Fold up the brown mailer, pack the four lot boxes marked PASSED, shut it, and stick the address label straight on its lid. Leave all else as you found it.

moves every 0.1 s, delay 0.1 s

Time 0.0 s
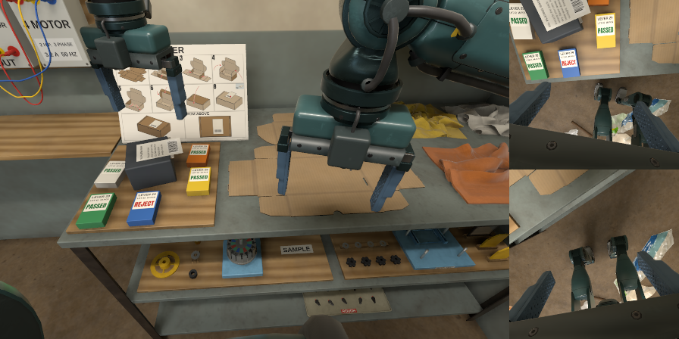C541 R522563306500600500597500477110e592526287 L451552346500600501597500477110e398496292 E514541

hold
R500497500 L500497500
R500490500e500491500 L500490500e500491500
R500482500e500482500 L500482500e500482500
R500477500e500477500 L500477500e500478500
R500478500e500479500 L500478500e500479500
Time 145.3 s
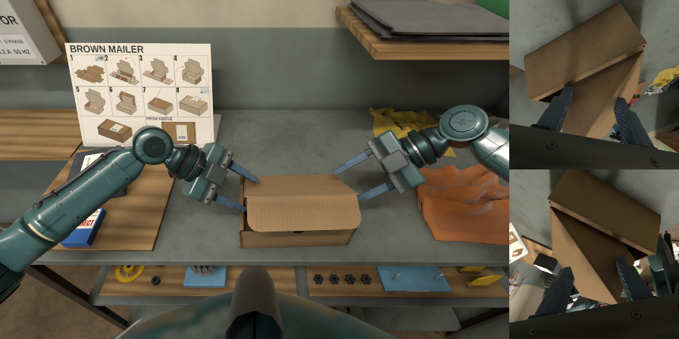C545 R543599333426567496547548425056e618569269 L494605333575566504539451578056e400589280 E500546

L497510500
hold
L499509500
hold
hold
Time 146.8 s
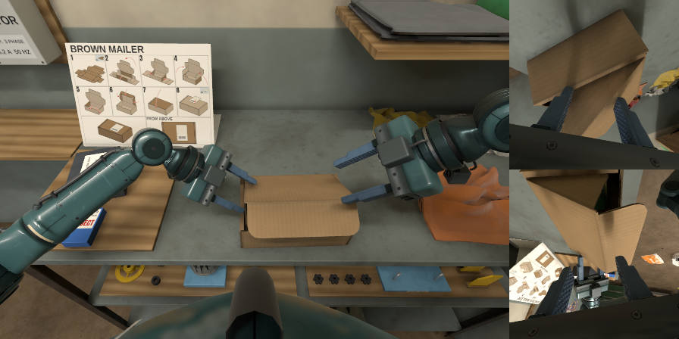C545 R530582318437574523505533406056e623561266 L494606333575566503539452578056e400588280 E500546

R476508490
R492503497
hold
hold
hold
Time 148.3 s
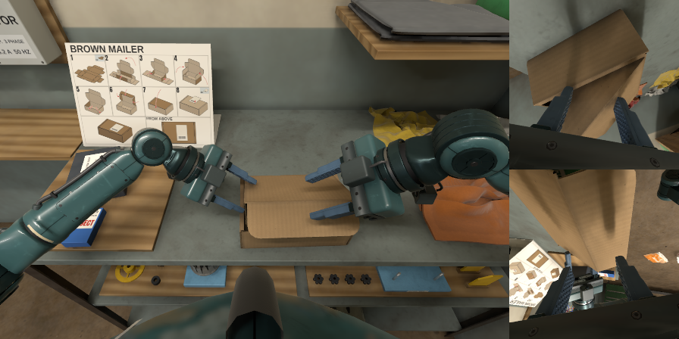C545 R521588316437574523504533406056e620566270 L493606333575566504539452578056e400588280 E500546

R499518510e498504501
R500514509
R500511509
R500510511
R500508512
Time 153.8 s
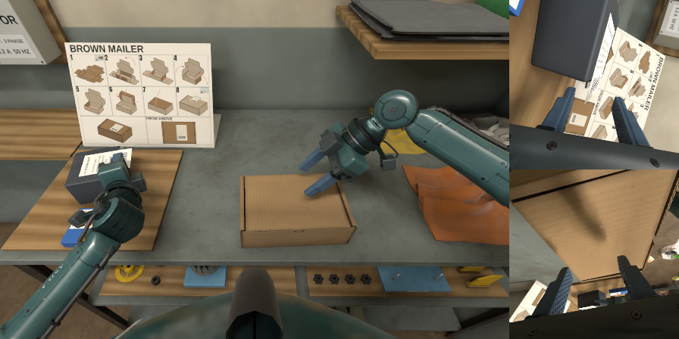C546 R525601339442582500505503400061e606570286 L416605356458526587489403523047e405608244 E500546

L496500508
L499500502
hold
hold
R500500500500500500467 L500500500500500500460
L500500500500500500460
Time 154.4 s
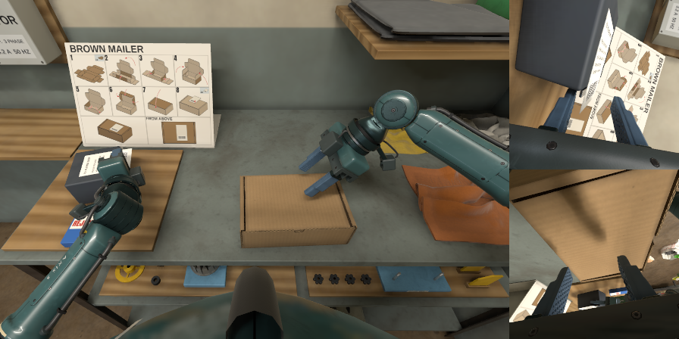C545 R525601339442582500505503400061e606570286 L414605359458526587488403523046e405608245 E500546

L500500500500500500460
L500500500500500500467
hold
hold
hold
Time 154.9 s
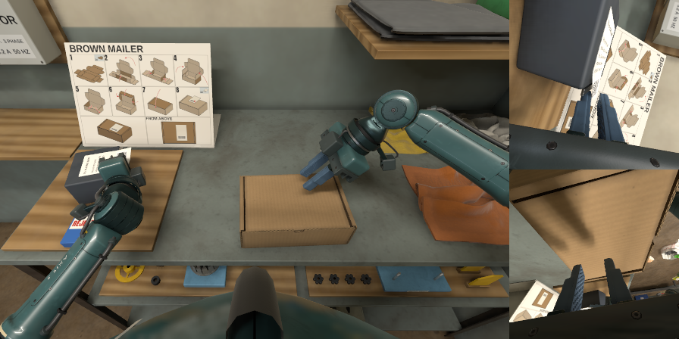C545 R525601339442582500505503400028e606570286 L415605359458526587488403523002e405608245 E500546

hold
L499499500
R502500500 L499497500
R503500501 L499494500
L500490499
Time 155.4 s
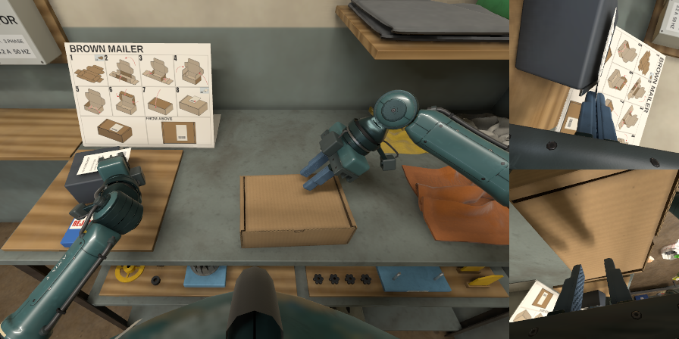C546 R525601339442582500505503400028e606570285 L414604359458526587488403523000e405608246 E500546

L502488498
L501482498
L507476498499503500500e494495509
L521471500499510500500e490492511
L539474501498519500500e487490512
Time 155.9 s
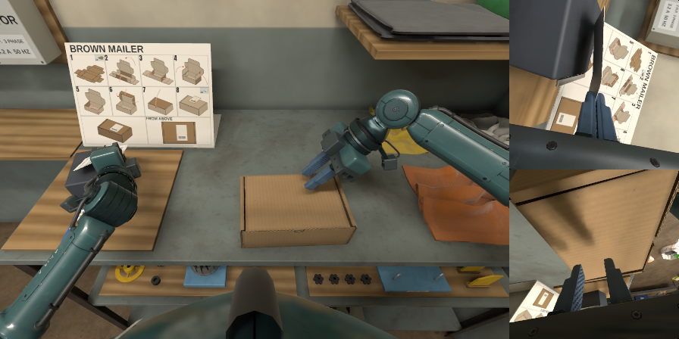C545 R525601340442582500505503400028e606570285 L417594358461526588489404524000e402606249 E500546

L560485502497529500500e484488511
L574494501497537500500e482484512
L579497497497541499500e480481514
L578499490497541497500e479478516
L573502482498540496500e478476516
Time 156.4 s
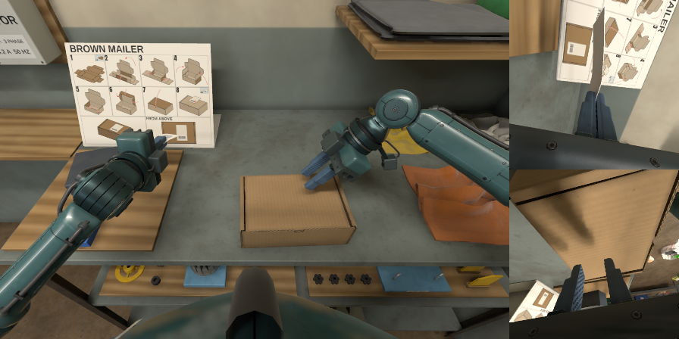C545 R525601340442582500505503400028e606570285 L452588358518531593506405530000e393597257 E500546

L567505475500539494500e478474515
L559506469501537492500
R500500500 L549506468501532492500
L534505473501524493500
L524505479500518494500
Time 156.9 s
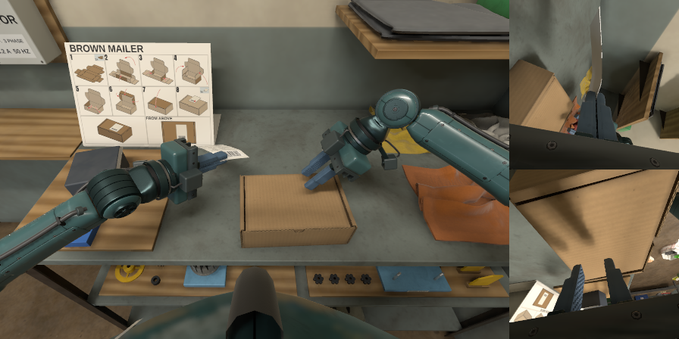C545 R525601340442582500505503400028e606570285 L485590344574525562514403522000e384584265 E500546

L521504481500515495500
L521503481501515495500
L520502484501512496500
L512503490500508497500
L509503490500507498500
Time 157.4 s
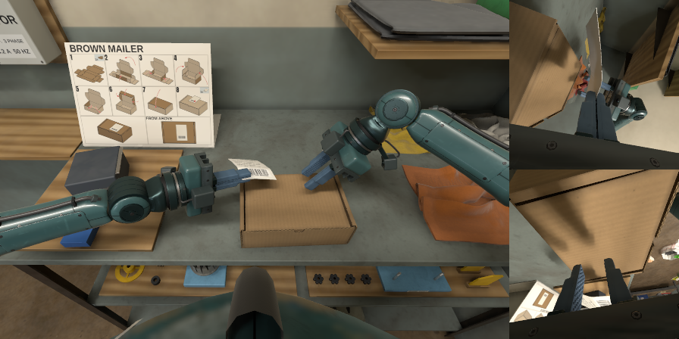C546 R525601339442582500505503400028e606570285 L496592334590517541510402518000e382565279 E500546

L507502492500507498500
L510503489500508498500
L510503489500508498500
L510503489500508498500
L511502490501508498500
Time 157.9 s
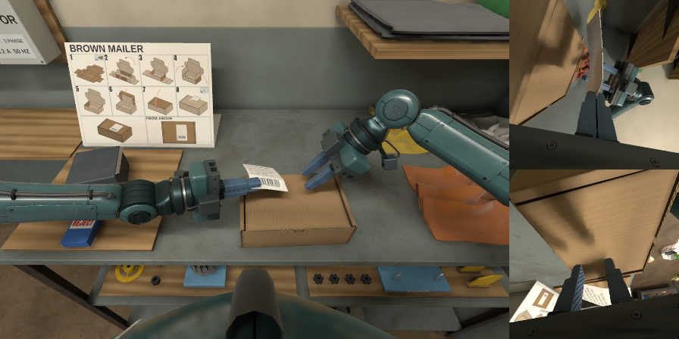C545 R525601340442582500505503400028e606570285 L501593329595513528509402516000e386553288 E500546

L510502491501507498500
L505501494500504499500
hold
hold
hold
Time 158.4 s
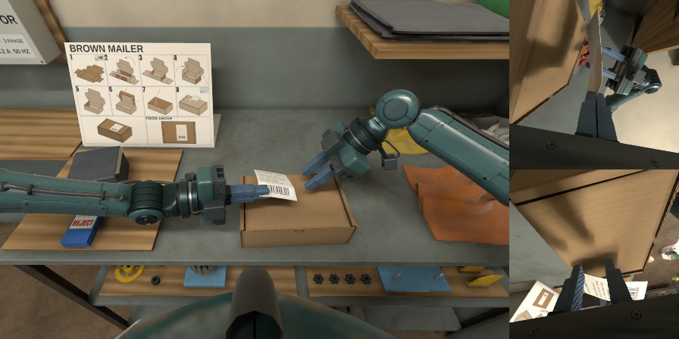C545 R525601340442582500505503400028e606570285 L504594326597511521508401514000e388552291 E500546

hold
hold
R500500499
R499499499
hold
hold
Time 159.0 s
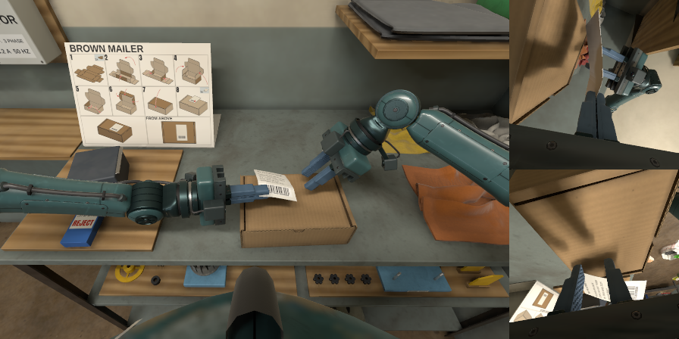C545 R525601339442582500505503400028e606570285 L504594326597511521508401514000e388552291 E500546

L500501500
R498500500 L500507501
R496501500 L500513501
R493501500 L500516500
R489501499 L500516498
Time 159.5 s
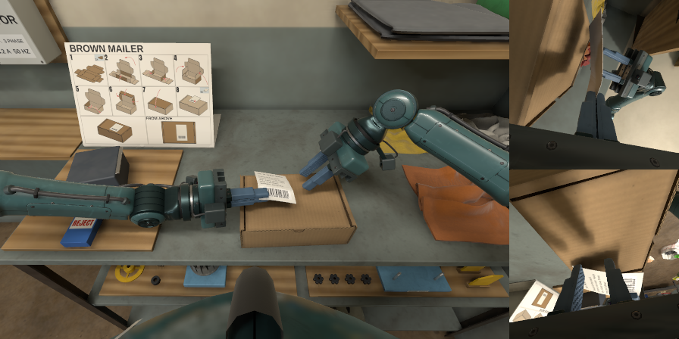C546 R523601339442582500505503400028e605571286 L504598326597511521508401514000e389554292 E500546

R481502499 L500516496
R473505499 L501516494
R469509499 L500515494
R470512499499500500500 L500512495
R478512499493500500500e481503512 L500507497
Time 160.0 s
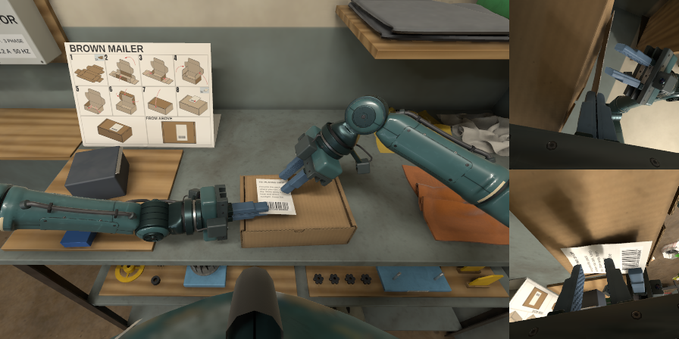C545 R510605339442582499505502400028e597574291 L504606324597511521508401514000e391560291 E500546

R487510500487500500500
R494509500490500499500
R498508500
hold
R501503500
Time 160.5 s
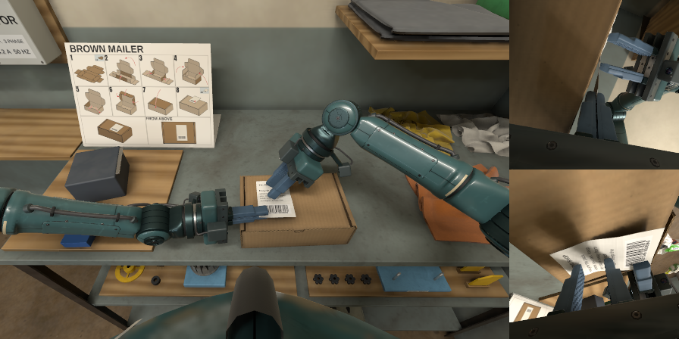C545 R506609339443581488505490401028e591575295 L504607324597511521508401514000e391560291 E500546

hold
hold
R501506500505500500500 L500497500500500500510
R501509500509500500500 L499495500500500500509
R501511500509500500500 L496494499
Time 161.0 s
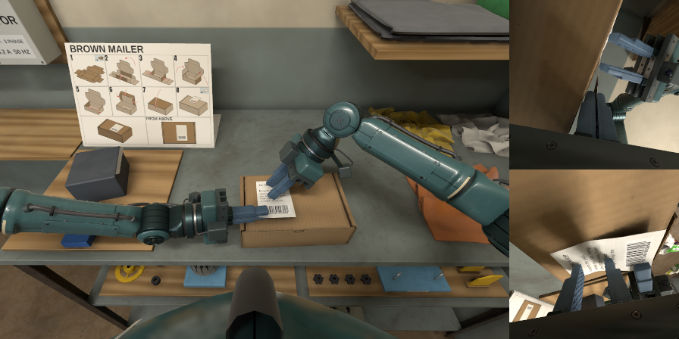C545 R506609339442581494505496400028e593575293 L504606324597511521509401514010e390560291 E500546

R501511500507500500500 L489497497
R502511500505500499500 L479494494
L470491493
L463482497
R507511502 L457474504
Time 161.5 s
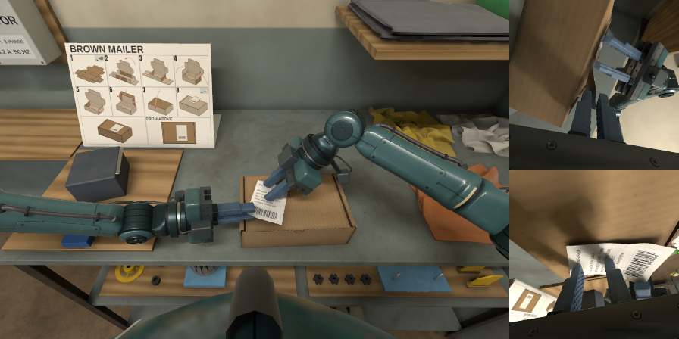C545 R505610338441580499505503400028e594576292 L492603323597511521508401514008e383552286 E500546

R505502500 L458472507500500499500e476471476
R505495498 L463474505e477480472
R503492491 L477483502e486492480
R501491484
R501499480
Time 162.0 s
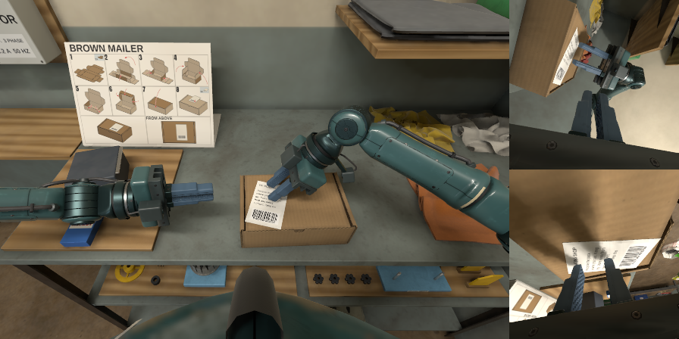C545 R506607334442582499505503400028e597575291 L477592324597511521508401514008e374543275 E500546

R501505481
R501510488
R500512495
R500511499
R500511500
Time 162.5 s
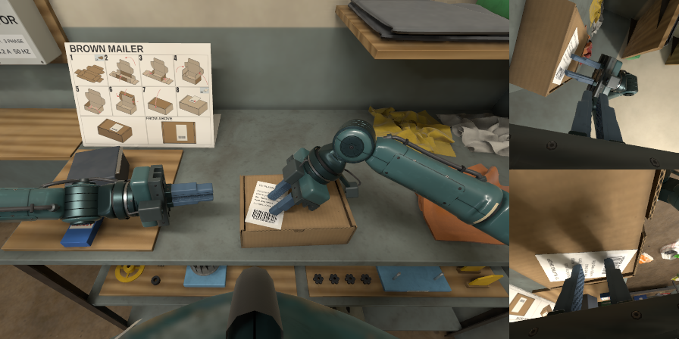C545 R506610329442581500505504400028e599577288 L477592325597511521508401514008e374543276 E500546

hold
hold
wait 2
L499500502
L499500503
hold
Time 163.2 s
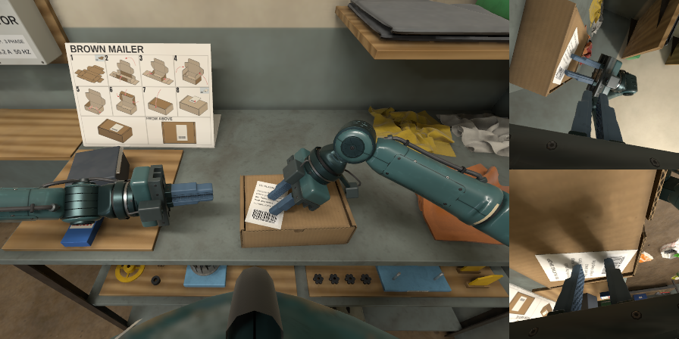C545 R507610329441581500505504400028e599577288 L477592325597511521508401514008e374543276 E500546

hold
hold
R501498500499500498522 L500495501500500500540
R504485501 L500490501500500500540
R517475504 L500492500500500500540
R534476506 L500497499500500500540
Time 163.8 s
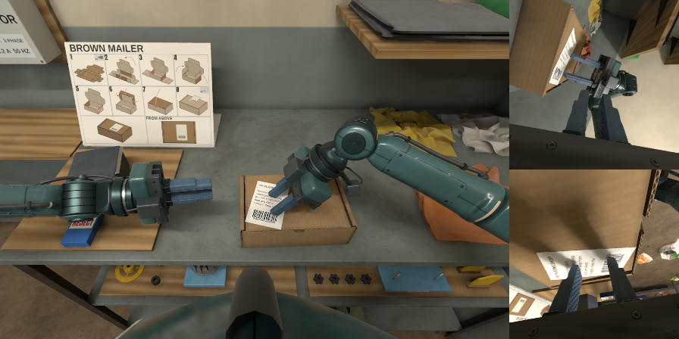C546 R508606329442582499505503400044e601574287 L477589325597511521508401514025e374542274 E500546

R543480509e526481486 L501499500500500500540
R546483510
R547484510 L500501500
R544485509
R528491505
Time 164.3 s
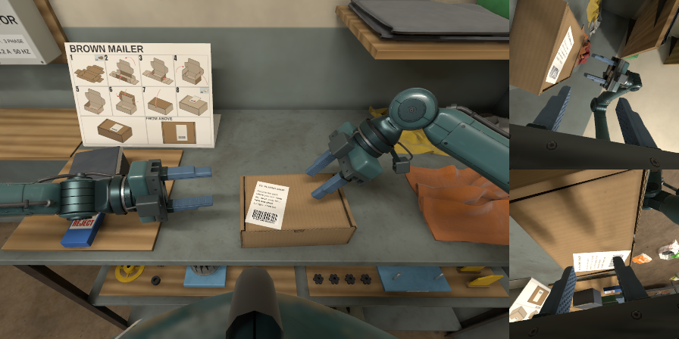C545 R532596334443582499505503400050e613566280 L477589325597511521508401514069e374542275 E500546

L500500500
R500501500
hold
hold
hold
hold
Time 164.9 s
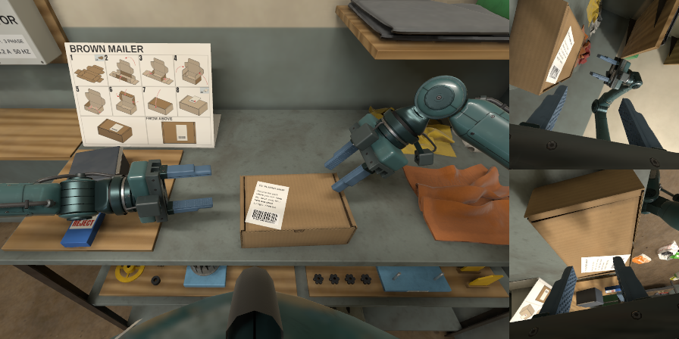C545 R536594335443582499505503400050e614565279 L477589325597511521508401514070e374542275 E500546

L500500499
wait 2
L500500500
hold
R490503499500503497512 L504504504501501502460
R473509498499507490500 L512512511503501506460
R460513496499510485500 L518518516505501508460
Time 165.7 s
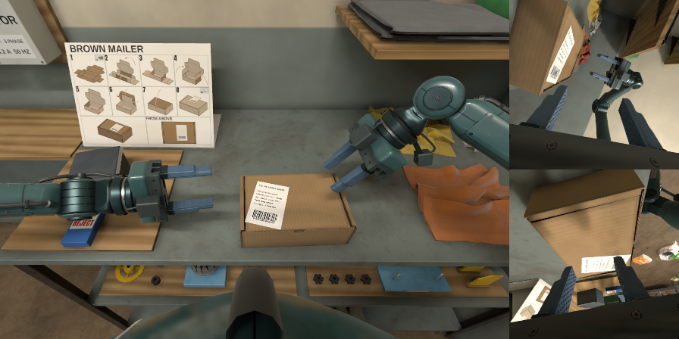C545 R533595335446584501502503400060e611566283 L478590326597513521510401513065e376542278 E500546

R457514496499511484500 L519520517506500509460
R458514495499511484500 L518520516506500509460
R458513495499511484500 L518519515505500508466
R461515496499509487500 L515520512504500506500
R467520497499506492500e457523512 L512519507502500504500
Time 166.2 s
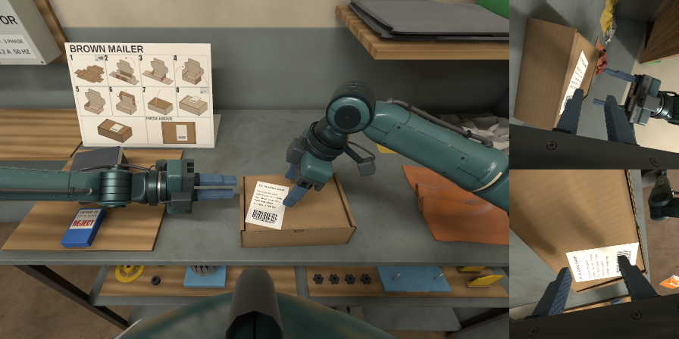C545 R510603332473596507484502401062e589568300 L489601335594525522525403503020e385546289 E500546

R479520497499503496500e468531500 L507517502
R491516498e485521496 L503513501
R499510500 L501508500
R501507500501500500500 L500506500
R501505500 L500506500
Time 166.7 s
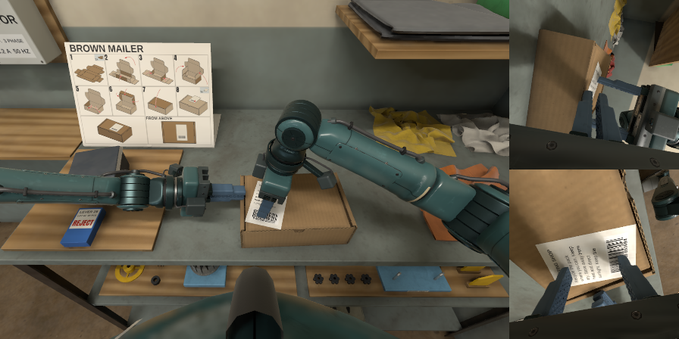C545 R503611331479598507480503402062e581577299 L491607336594527522527404502007e387550290 E500546

R500504500 L499505500500500501500
hold
hold
R500505500 L499508500
R500506500 L499510500
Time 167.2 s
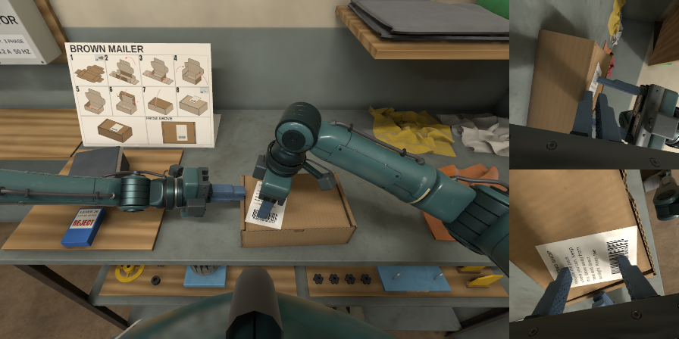C545 R503611332479597508480503402062e580577299 L491607336594526522526404501006e387551291 E500546

R501507500499497500500
R502507499499494500500
R503507499500491499500
R505507499499489499500
R507507499499488499500
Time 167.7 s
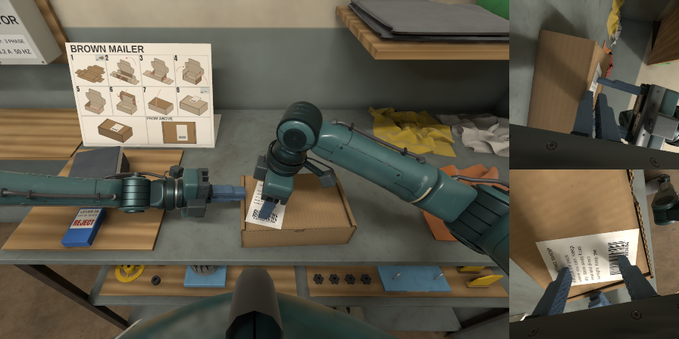C545 R503611331478597505491503400062e581576300 L492607336594525522525403501006e387551291 E500546

R507507499500488499500
R507507499500489498500
R507507500499491498500
hold
hold
